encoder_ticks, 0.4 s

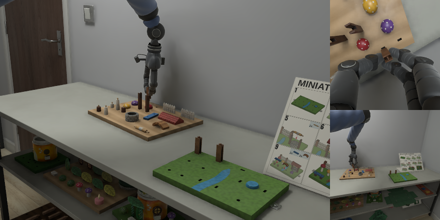R joints -44 126 18 93 -52 27 82, 743 -617 84, 4 11 -99, 76 64 10, 0, tips 0 -13 175, 15 17 178, -15 2 175. Torso joints 609. Base. Camera -589 -1388 475, 85 44 -30, 47 -88 2
1550,3484,2255,3111,1461,2357,2980,0,0,-13,175,15,17,178,-15,2,175,609,0,0,2048

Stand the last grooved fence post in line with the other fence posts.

1592,3473,2235,3116,1437,2369,2959,0,0,-4,172,15,5,174,-15,1,174,609,0,0,2048
